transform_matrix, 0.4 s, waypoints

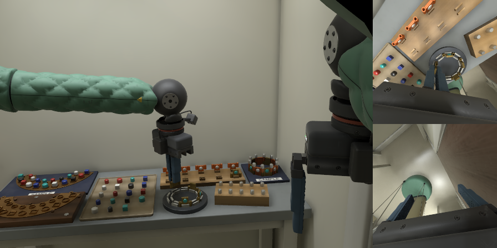R 354 -413 1018, 0 0 -100, 0 -100 0, 110. L 716 -76 877, 0 0 -100, -60 -80 0, 6. Base. Camera -13 -324 1256, 92 26 -30, 26 -96 -6
right matrix: 1.000 0.000 -0.002 0.354 0.000 -1.000 0.002 -0.413 -0.002 -0.002 -1.000 1.018; gripper: 0.110
left matrix: 0.800 -0.599 -0.003 0.716 -0.599 -0.800 0.001 -0.076 -0.003 0.001 -1.000 0.877; gripper: 0.006
base: 0.000 0.000 0.000

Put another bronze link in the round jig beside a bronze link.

right matrix: 1.000 0.000 -0.001 0.354 0.000 -1.000 0.001 -0.412 -0.001 -0.001 -1.000 1.018
left matrix: 0.801 -0.599 -0.002 0.716 -0.599 -0.801 0.000 -0.076 -0.002 0.001 -1.000 0.859; gripper: 0.000
